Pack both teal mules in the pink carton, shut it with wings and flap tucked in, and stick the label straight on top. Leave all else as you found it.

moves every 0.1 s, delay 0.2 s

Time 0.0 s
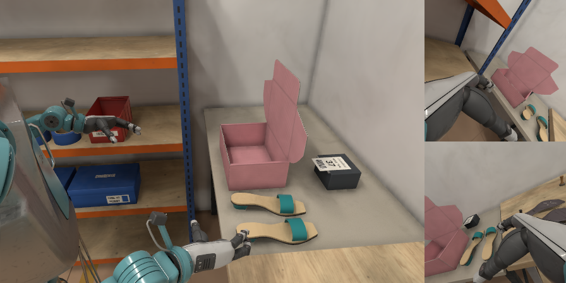C532 R503622355513539591598511482096t515488623i521606624m504606625e415611273 L429612445584531456460481410096t515512623i521394624m504394625e312612420

hold
R500498497
R501494492
R503487482
R505480472
R506473461
R507467454
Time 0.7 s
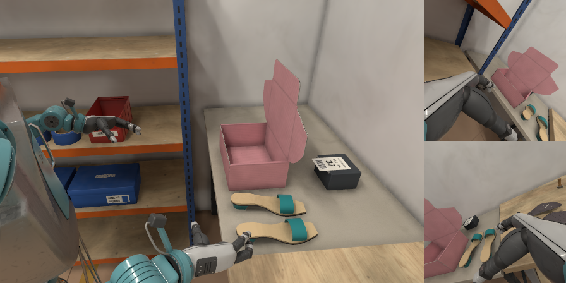C532 R504618350513539591598511482096t515488623i521606624m504606625e415609269 L429612445584531456460481410096t515512623i521394624m504394625e312612420

R508465450
R508464450e496450467
R508466453e489473486
R507469459e486498501
R505476469e490513509
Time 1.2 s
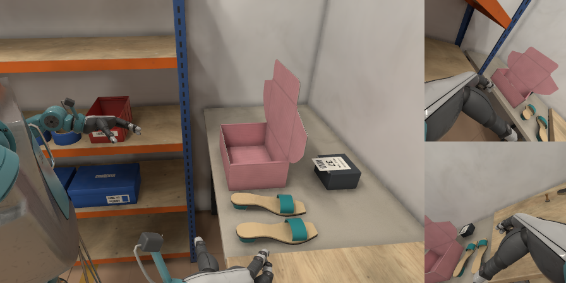C532 R507601325512540591598511482096t515488623i521606624m504606625e416585249 L429612445584531456460481410096t515512623i521394624m504394625e312612420

R503485480e496516510
R502493489e499512507
Re500506504
R500499499
hold
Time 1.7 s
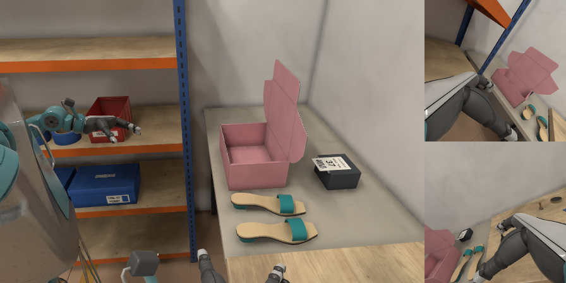C532 R509592313513539591598511482096t515488623i521606624m504606625e412588251 L429612445584531456460481410096t515512623i521394624m504394625e312612420

hold
hold
L502500499
L505501497501502500500
L510502495503504500500e509506504
L515502492505507500500e515509504
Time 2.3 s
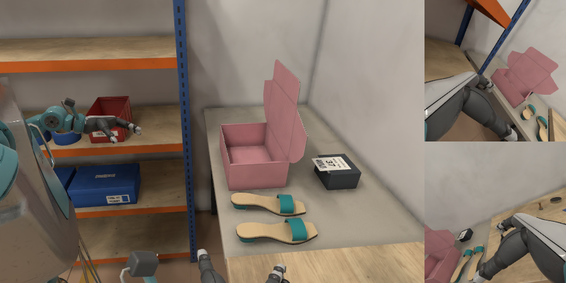C532 R509591313513539591598511482096t515488623i521606624m504606625e412589251 L429612445584531456460481410096t515512623i521394624m504394625e312612420

L521501488506509500500e521511506
L526501485507512499500e526511509
L531500481509514499500e531512510
L534499476512516498500e536512512
L537496471515519497500e540511514
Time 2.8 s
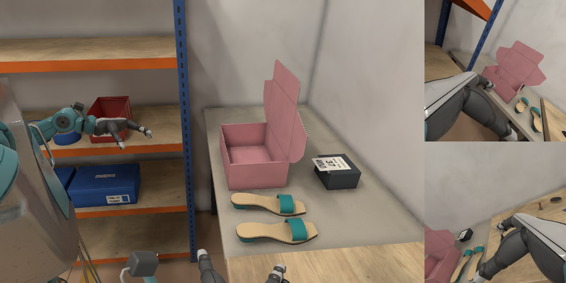C532 R509591313513539591598511482096t515488623i521606624m504606625e412589251 L439613438577535446446491417096t515512623i521394624m504394625e321616423

L539494466517522497500e545508516
L540491463520524496500e550504518
L540489459523526494500e553501519
L538488456525528493500e555497520
L534487454528529492500e556491521
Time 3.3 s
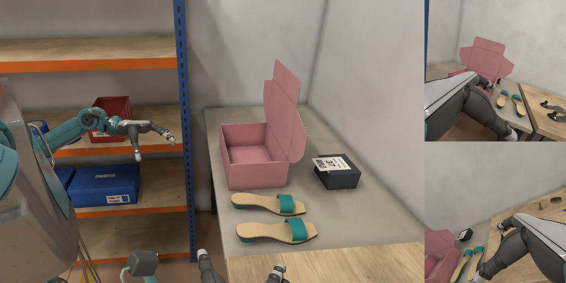C532 R509592313513539591598511482096t515488623i521606624m504606625e412589251 L458611421556550434419517444096t515512623i521394624m504394625e343621430

L530487455530530491500e556485520
L526489457532530490500e556480519
L522491460533530489500e554476518
L518493464534530489500
L515496470534530489500
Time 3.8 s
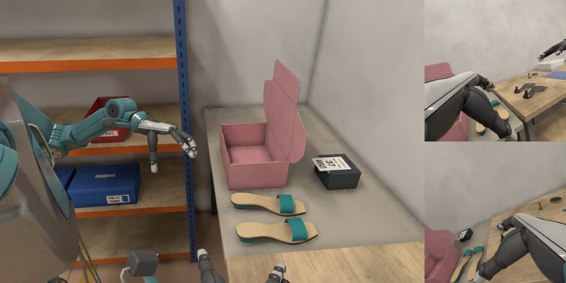C532 R509592313513539591598511482096t515488623i521606624m504606625e412589251 L474606398533577445411544509096t515512623i521394624m504394625e372616440

L513498476533528489500
L511499483532526490500
L510500490531524491500e534463509
L509501495528523492500e530463508
L508501499526520494500e525466505
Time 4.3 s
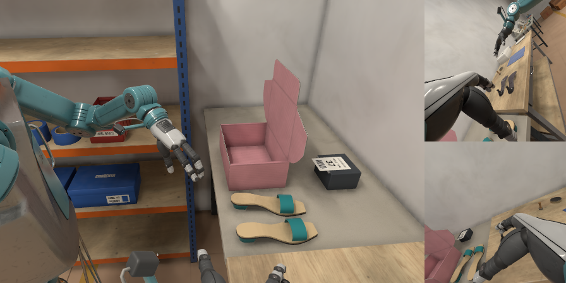C532 R509592313513539591598511482096t515488623i521606624m504606625e412589251 L481606386530594483440533573096t515512623i521394624m504394625e396600446

L507500502523517495500e521470503
L507499504520514496500e516474502
L506499505516512497500e512479501
L504499505512509497500e508484501
L503500503508506498500e505489501
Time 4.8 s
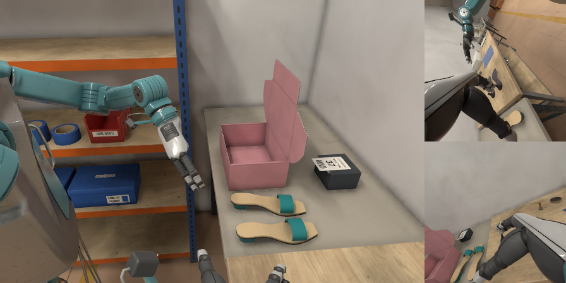C532 R509592313513539591598511482096t515488623i521606624m504606625e412589251 L485606388539591512470500595096t515512623i521394624m504394625e408583449

hold
hold
hold
L500499501500500500500 B502499499
B511497495
L501500500 B525494488
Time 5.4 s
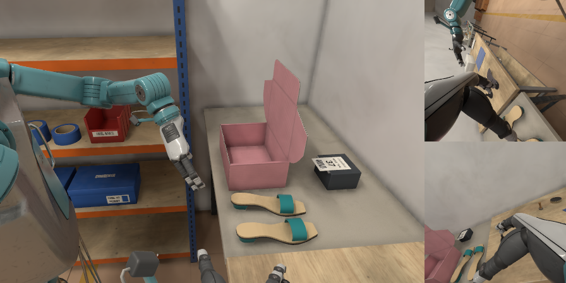C532 R509592313513539591598511482096t515488623i521606624m504606625e412589251 L486606389542589518477492597096t515512623i521394624m504394625e411578449

B539491482
B549488477
B555485475
B556485474
B553486475
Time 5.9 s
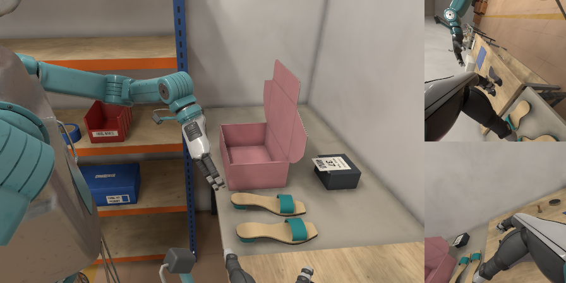C532 R522591313517539590597511477096t515488623i521606624m504606625e421589256 L503606390543589516482491598096t515512623i521394624m504394625e430578453

B546488479
B535491484
B521495490
hold
hold
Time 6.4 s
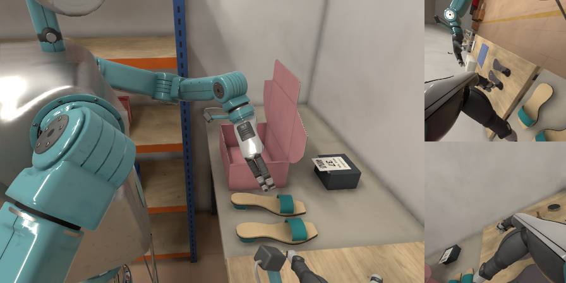C532 R544592311525539588594511469096t515488623i521606624m504606625e439589262 L532606389544589512490492599096t515512623i521394624m504394625e465578458

hold
hold
hold
hold
hold
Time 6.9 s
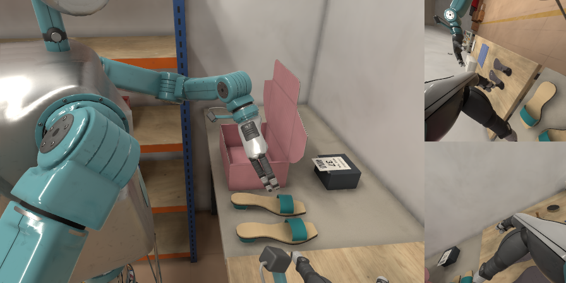C532 R544591310526539588594511468096t515488623i521606624m504606625e439589263 L533606389544589512491491599096t515512623i521394624m504394625e467578459

L498505499
L497511499499500500500
L494522498497500500500
L491532497496500501500
L489542496495500501500
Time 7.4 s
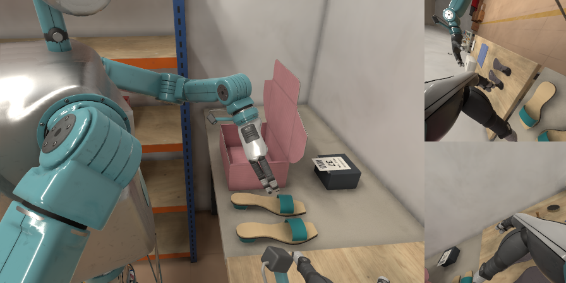C532 R545592310526539588594511468096t515488623i521606624m504606625e440589263 L532608389544589511491492599096t515512623i521394624m504394625e466579459

L488547496495500501500
L488545496495500501500
L489538497496500500500
L493527497497500500500
L496517498498500500500
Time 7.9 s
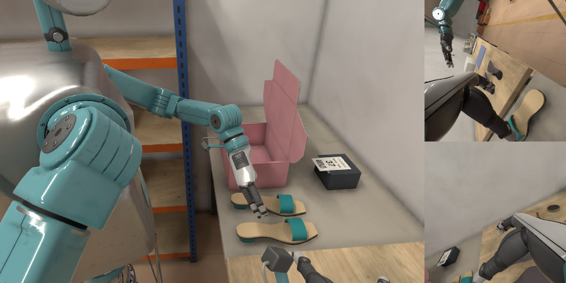C532 R545592310526539588594511468096t515488623i521606624m504606625e440589263 L527629386542590504491500600096t515512623i521394624m504394625e458592459

L498507499
hold
hold
hold
L500505500t500495501i500505501m500506500
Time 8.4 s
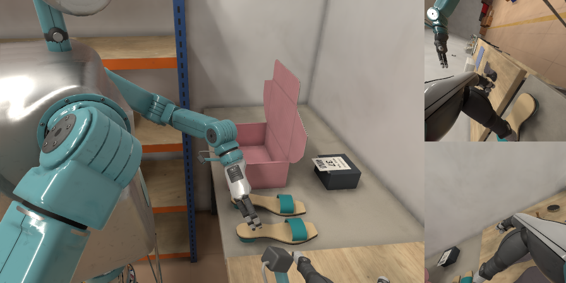C532 R545591310526539588594511468096t515488623i521606624m504606625e440589263 L524637385543590501491503600096t515512623i521394624m504394625e454597459

L500512500t500489501i500511501m500511500
L501522500t500489501i500512501m500512500
L502529499t500487500i500512500m500512500
L503534500t500497500i500501500m500501500
L505533500t500486501i500508501m500505500
L505530500t500497500i500503500m500504500
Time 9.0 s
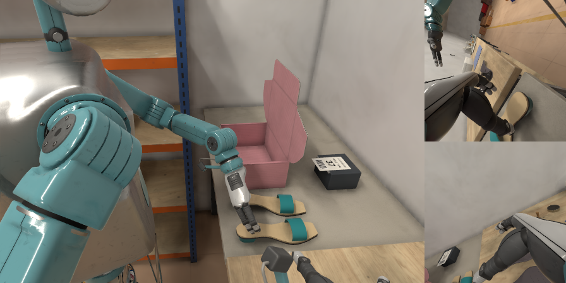C532 R545592310526539588594511468096t515488623i521606624m504606625e440589263 L525645385542591501491503600078t515500624i521408626m504407625e452599457

L504525500t500491500i500505500m500504500
L503519500t501483498i500510499m500506499
L503513500t500502500i500499500m500501500
L502507500t500507500
hold
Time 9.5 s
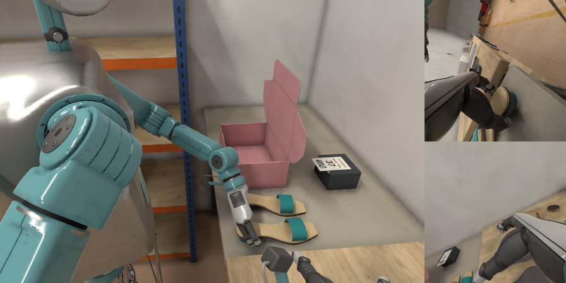C532 R545592310526539588594511468096t515488623i521606624m504606625e440589263 L527659385542591501491503600059t516487625i521415626m504412625e452602452

hold
hold
hold
Lt500496500i500503500m500505500
hold
Lt500496500m500505500
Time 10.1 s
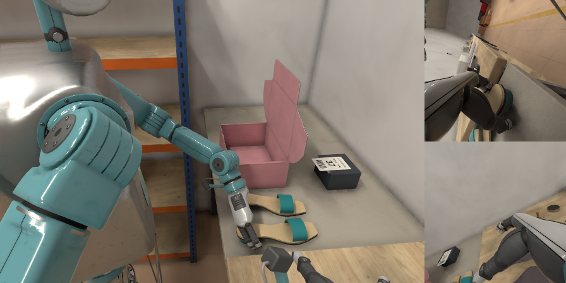C532 R545592310526539588594511468096t515488623i521606624m504606625e440589263 L528661385543590501491503600066t515494625i521412626m504413625e452603451

Lt500496500i500503500m500505500
Lt500496500i500503500m500505500
Li500504500m500505500
Lt500496500i500504500m500505500
Lt499496500i500504500m500505500
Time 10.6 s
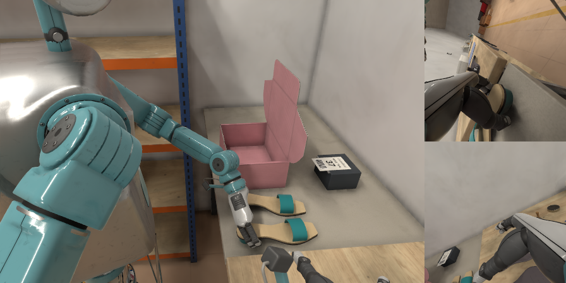C532 R545592310526539588594511468096t515488623i521606624m504606625e440589263 L528661385543590501491503600054t516488625i521417626m504421625e452603451

Li500505500m500505500
Lt500496500i500506500m500505500
Lt500496500i500506500m500501500
Lt500500499i500507500
Lt500501500i500507500
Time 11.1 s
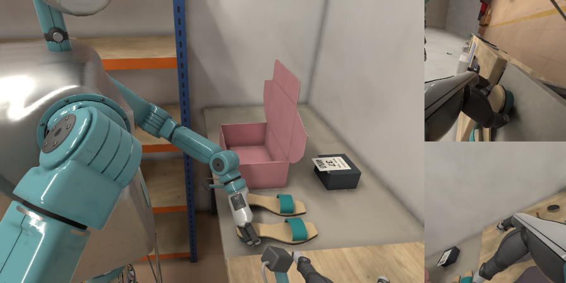C532 R545592310526539588594511468096t515488623i521606624m504606625e440589263 L528661385543590501491503600043t515484625i521425626m504427626e452603451

Lt500498499i500502499m500502499
Lt501485498i500507498m500505499
Lt502473494i500513496m500508498
Lt503468492i499519495m500510497
L499499500t502470492i499520494m500510497
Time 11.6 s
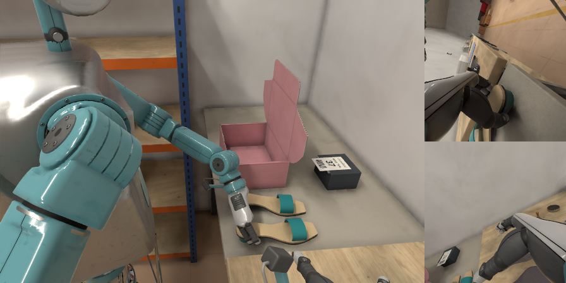C532 R545592310526539588594511468096t515488623i521606624m504606625e440589263 L528661385543590501491503600039t515482624i521429625m504428625e452603451

L497495500i499521494m500511497
L495488500
L491478500
L487468499
L483460498
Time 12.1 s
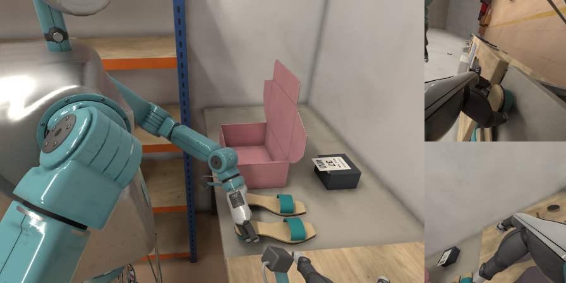C532 R545592310525539588594511468096t515488623i521606624m504606625e440589263 L526658385542591501491503600036t515480624i521429625m504429625e451603452

L482456498
L481453498500499500500
L482452499
L483455499
L485461499
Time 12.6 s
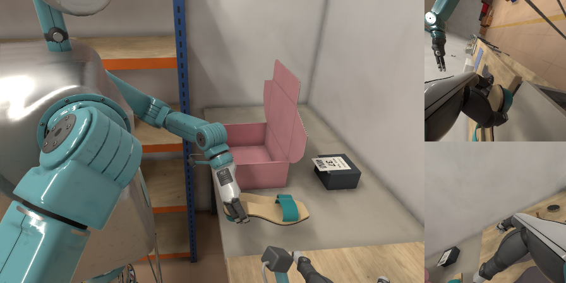C532 R545592310525539588594511468096t515488623i521606624m504606625e440589263 L517636385543590501490503599036t515480624i521429625m504429626e450600461

L489472498
L493483499500499500500
L497491500
hold
hold
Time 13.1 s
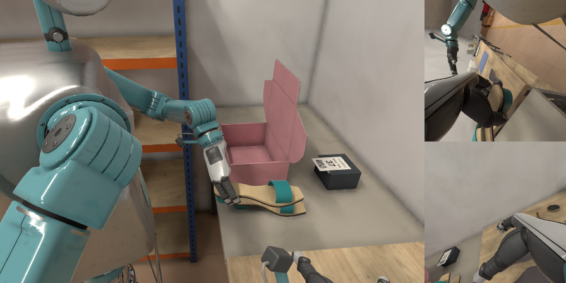C532 R545592310526539588594511468096t515488623i521606624m504606625e440589263 L511621384543590501489503599036t515480624i521429625m504429626e451595464

L500500499
hold
hold
L501499506500497500500
L503497514500492500500
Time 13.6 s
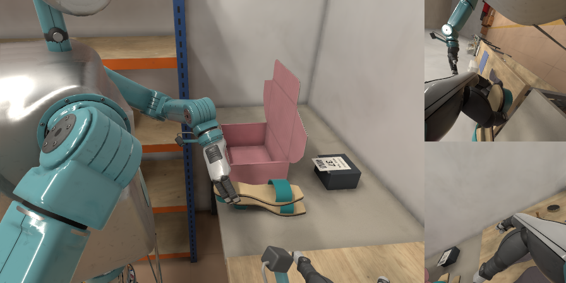C532 R545592310526539588594511468096t515488623i521606624m504606625e440589263 L511621384542591502489503599036t515480624i521429625m504429626e452595464

L505495526500485499500
L507493536500478499500
L508492542500474500500
L510492544500473500500
L512493545500473500500
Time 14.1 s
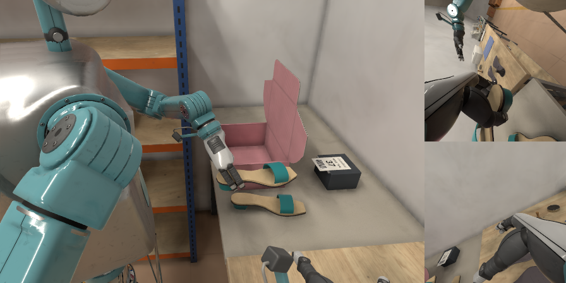C532 R545592310525539588594511468096t515488623i521606624m504606625e440589263 L513618397541591512465504594036t515480624i521429625m504429626e448596468

L515495546500473500500
L519498546500473500500
L524501546499473500500
L528504546499473500500
L532507547498473501500
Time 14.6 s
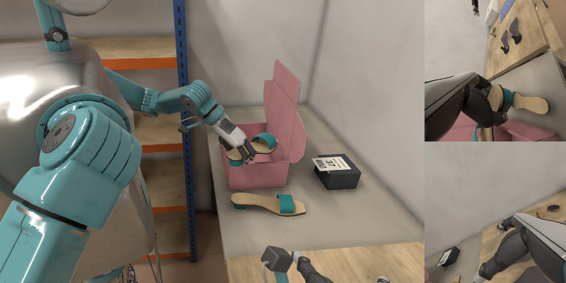C532 R545591310526539588594511468096t515488623i521606624m504606625e440589263 L521616421530591528425504566036t515480624i521429625m504429626e443596473

L535509547498473501500
L536510546498474501500
L534509542498476500500m501511496
L531508538499479500500
L522506527499484500500
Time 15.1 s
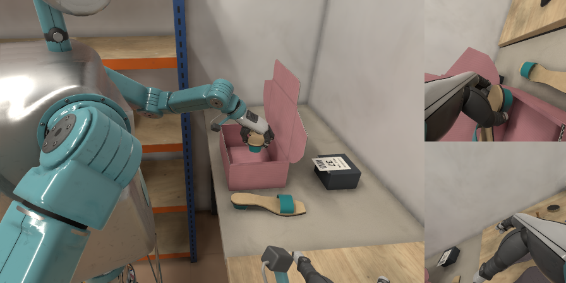C532 R545592310526539588594511468096t515488623i521606624m504606625e440589263 L537621446512593534403504523036t515480624i521429625m504429626e447595470

L514503516500490500500
L507501507
hold
hold
hold
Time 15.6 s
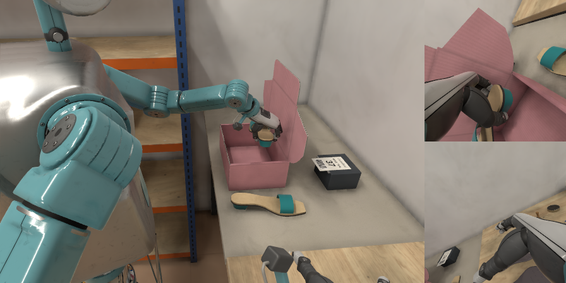C532 R545592310526539588594511468096t515488623i521606624m504606625e440589263 L545623456504594535400503502036t515480624i522429625m505429625e453593466

hold
L500505500500500500500e499499502
L501512501499500500500
L501522501497500500500
L502532501496500500500
L502537501496500500500
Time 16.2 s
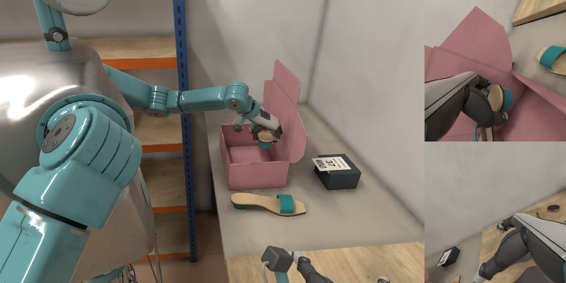C532 R545591310526539588594511468096t515488623i521606624m504606625e440589263 L546625457504594534400503502036t515480624i522429625m505429625e453593466

L502537501497500500500
L500535500498500500500
L500532500
L500528500
L500525500
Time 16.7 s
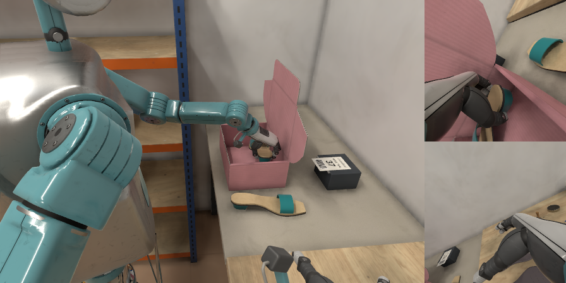C532 R545592310526539588594511468096t515488623i521606624m504606625e440589263 L547644457504596528400503502036t515480624i522429625m505429625e451598462

L500522500
L500520500
L500516500
L500512500
L500507500
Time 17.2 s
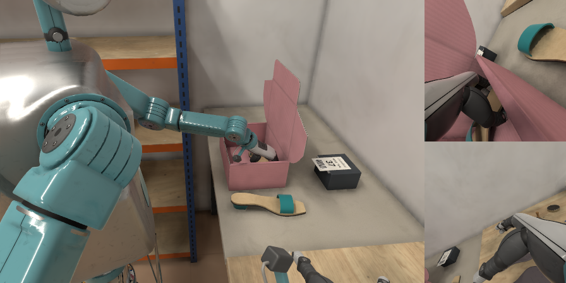C532 R545592310526539588594511468096t515488623i521606624m504606625e440589263 L547657457504596528400503502035t515480624i522429625m505431625e450600458

L500503500499501500500
Lt504471492i498522494m500508497
hold
hold
L500499500501499500500t502485497i500511497m500504498
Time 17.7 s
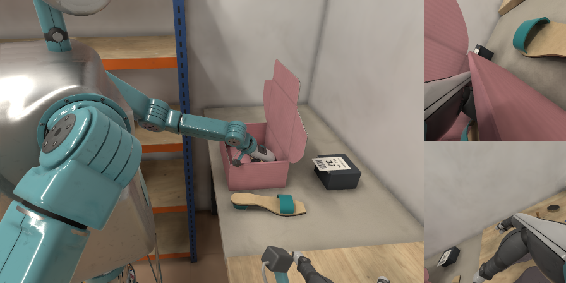C532 R545592310526539588594511468096t515488623i521606624m504606625e440589263 L547660457504596528400503503034t514479624i521429625m505432624e451601457

L500499500502499500500t501500500i501500500m501500500
L500499499503500500500t500501500i501499500m500499500
L500498499t500502500i500499500m500499500
L500492499t500501500i500498500m500498500
L499483500499500500500t500502500i500498500m500497500
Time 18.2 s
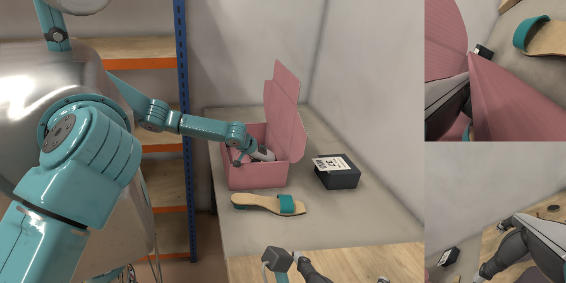C532 R545592310526539588594511468096t515488623i521606624m504606625e440589263 L547660457504595531400503502038t515482624i521427626m505430625e451601457

L499471500498500500500t500508500i500492500m500489500
L498462501498500500500t500511500i500491500m500485500e498492516
L497454500498500500500t501510500i500493500m500486500e499490518
L494451500t501504500m500493500e499489518
L491453497499503500500t501498500m500501500
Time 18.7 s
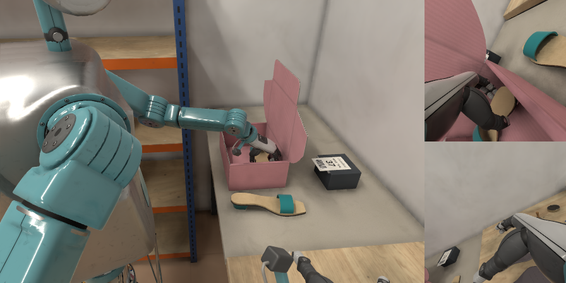C532 R545592310525539588594511468096t515488623i521606624m504606625e440589263 L546646457504596529400504502057t514490624i521419626m504417625e450599461

L489458493500507501500
L488469487502514501500t500497500
L487480481503520501500m500502500
L486490476503525502500
L486494475503528502500
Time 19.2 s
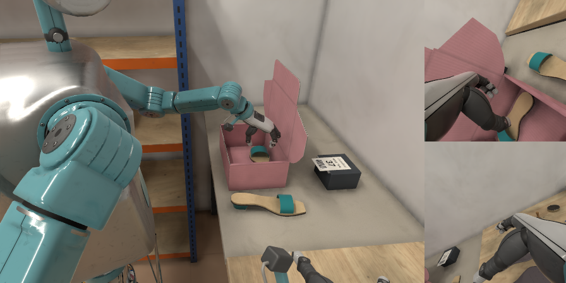C532 R545592310525539588594511468096t515488623i521606624m504606625e440589263 L541626453508595529401503517059t515490624i521417626m504416625e448595470

L486497474503529502500
L486498473503529502500
L486499474503529501500
L486501475503530501500
L486505476503530502500
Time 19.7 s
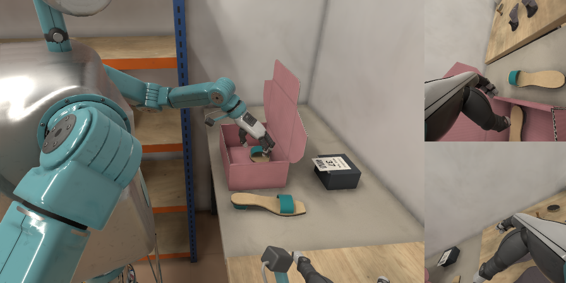C532 R545592310525539588594511468096t515488623i521606624m504606625e440589263 L534623439520594528422498562058t515490624i521417626m504417625e445593475

L487507477503529502500
L488509478503529502500
L488511478503529502500
L488513479503529502500
L489514480502528501500
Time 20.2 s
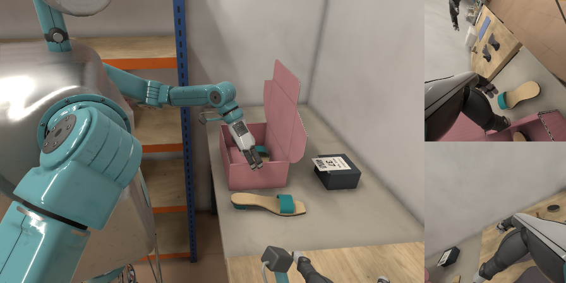C532 R545592310526539588594511468096t515488623i521606624m504606625e440589263 L527626427530593519465492593058t515490624i521417626m504417625e446590476

L492521484502523501500
L494527489502515501500
L497527494501508501500
L499520499
L500512500
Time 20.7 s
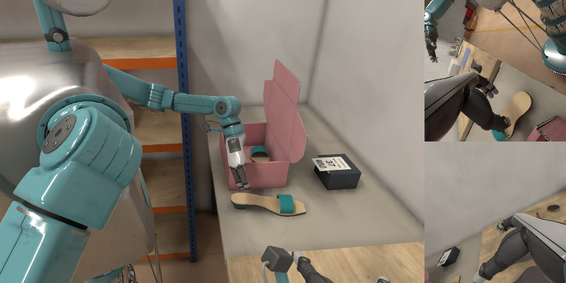C532 R545592310526539588594511468096t515488623i521606624m504606625e440589263 L523637418534593510503488599058t515490624i521417626m504417625e449591472

L500504500
hold
hold
L500506500t500504500i500496500m500496500
L501514500
L502525501
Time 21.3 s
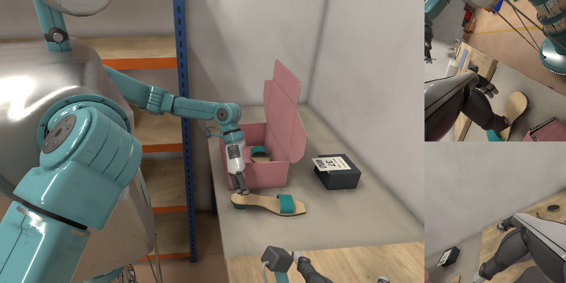C532 R545592310526539588594511468096t515488623i521606624m504606625e440589263 L523641418534593510505488599058t515490624i521417626m504417625e449593470

L504532502
L505533502
L504529501
L503522501
L502516500
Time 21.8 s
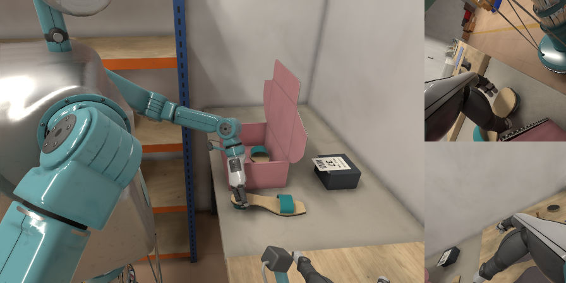C532 R545592310526539588594511468096t515488623i521606624m504606625e440589263 L524655418534594510505488599065t515493624i521413626m504413625e448597466

L501509500
hold
Li500499500
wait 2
Lt500494500i500504500m500505500
hold
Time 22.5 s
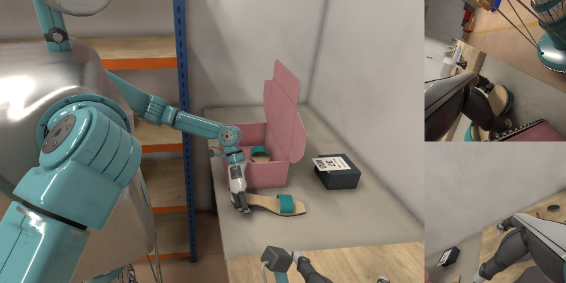C532 R545592310526539588594511468096t515488623i521606624m504606625e440589263 L525660419534593509505488599065t515494624i521414626m504413625e449599463

Lt500494500m500505500
Lt500495500i500505500m500505500
Lt500496500m500505500
Lt500496500i500505500m500505500
Lt500496500i500505500m500505500
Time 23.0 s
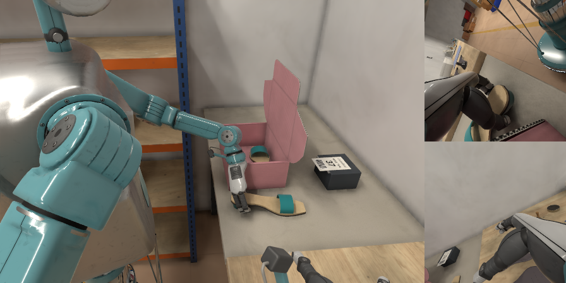C532 R545592310526539588594511468096t515488623i521606624m504606625e440589263 L525660418534593509505488599053t515486624i521417625m504420625e449599463

Li500505500m500505500
Lt500501500i500505500m500505500
Li500505500m500499500
Li500505500
Li500505500
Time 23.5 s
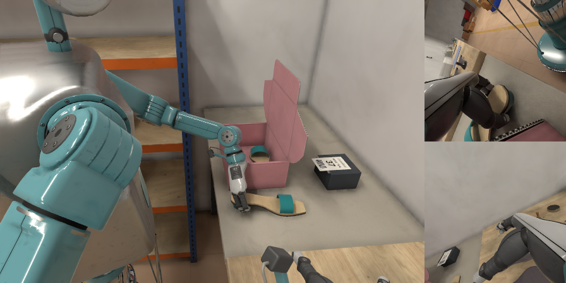C532 R545592310526539588594511468096t515488623i521606624m504606625e440589263 L525661418534593510505488599046t515485624i521422625m504425626e449599463

Li500501500m500501500
Lt500488499i500507499m500505499
Lt501477496i500514497m500508498
L500499500t502469492i500520495m500510497
L498495500t502472493
L495489499t502474493i499522494m500512497
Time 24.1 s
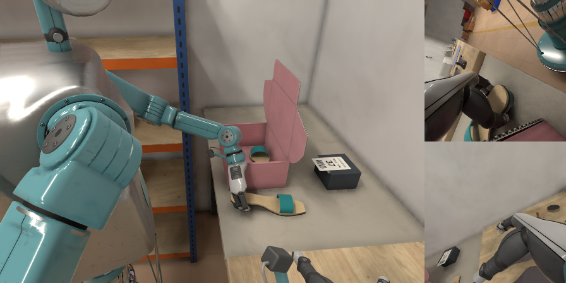C532 R545592310526539588594511468096t515488623i521606624m504606625e440589263 L525661419534593510505488599042t515482624i521426625m504426625e449599463

L490478499t502481496i499518496m500508499
L486468499500500499500t502483496i499516496m500507498
L483460499t502479495i499517496m501507498
L481456498t503476493i499519495m501508497e492487521
L481453498500499500500t503473492i499521494m501509497e495485520
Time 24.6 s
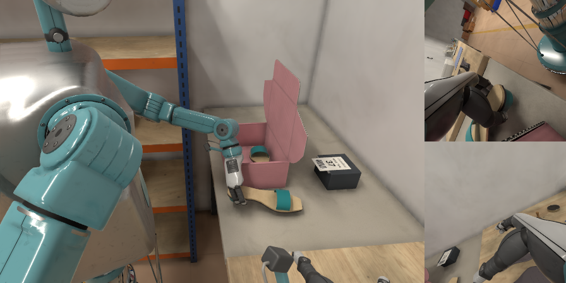C532 R545592310525539588594511468096t515488623i521606624m504606625e440589263 L521652418535593510504488599035t515479624i522428625m504429625e446598468

L481452498m500509497
L482455499
L484460499
L489471499
L493482499500499500500
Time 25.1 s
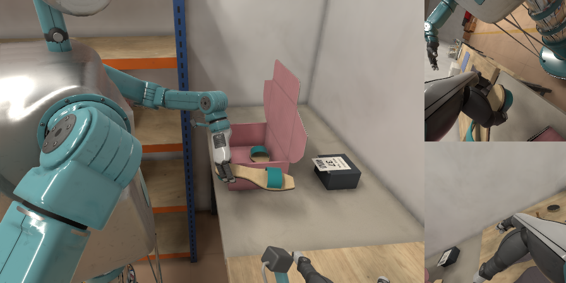C532 R545592310526539588594511468096t515488623i521606624m504606625e440589263 L511629418535593511503487599035t515478624i522428625m504429625e443591478

L497492499
hold
hold
L503497505499493500500
L505495511499485500500
